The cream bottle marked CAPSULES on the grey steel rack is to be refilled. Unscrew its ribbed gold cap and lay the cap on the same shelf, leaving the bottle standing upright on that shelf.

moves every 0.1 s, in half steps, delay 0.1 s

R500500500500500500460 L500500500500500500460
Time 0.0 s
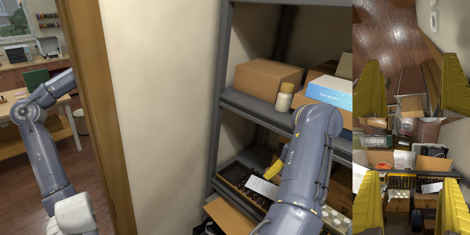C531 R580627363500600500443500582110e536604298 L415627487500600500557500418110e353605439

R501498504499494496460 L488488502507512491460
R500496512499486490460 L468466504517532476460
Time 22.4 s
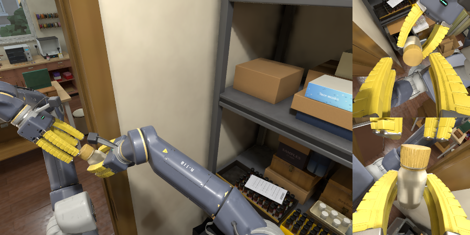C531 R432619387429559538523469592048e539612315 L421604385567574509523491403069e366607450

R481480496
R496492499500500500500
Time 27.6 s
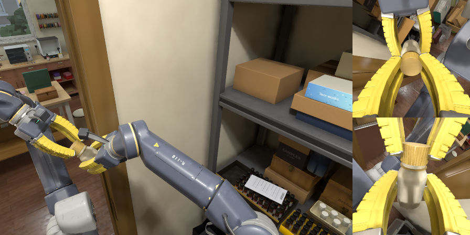C531 R430616387429559538523468592048e537610316 L421603385567574509477532408033e351609443

hold
hold
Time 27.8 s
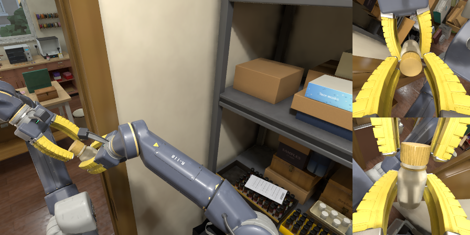C531 R430616387429559538523468592048e537610316 L421603385567574509476532408061e351609443

L500500500
R502502500
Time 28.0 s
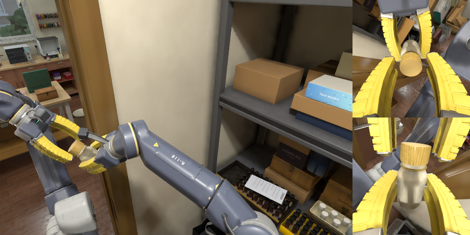C531 R430616387429559538523468592048e537610316 L421603385567574509476532408061e351609443

R514516502
R533526502500502502500
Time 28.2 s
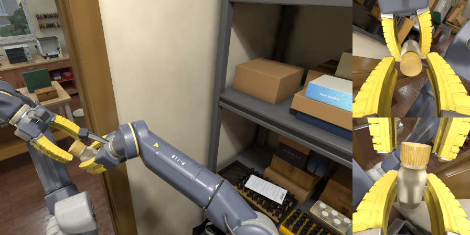C531 R431617387429559538523468592048e538611316 L421603385567574509476532408061e351609443

R567514491501512506500
R596490477501522510500 L502500500
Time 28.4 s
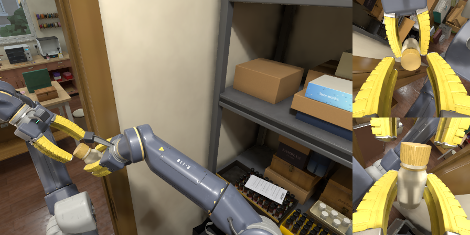C531 R434620387429558539524468592048e540612315 L421603385567574509476532408061e351609443

R611458467500534514500e545512381
R613434467500540516500e527500367
